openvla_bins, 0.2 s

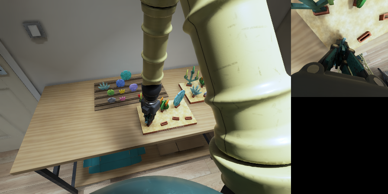R 23 119 766, -1 70 71, 80 43 -42, 4. Base. Camera 701, 0 -70 -71

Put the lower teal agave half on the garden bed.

128 133 133 128 128 128 0 128 128 128
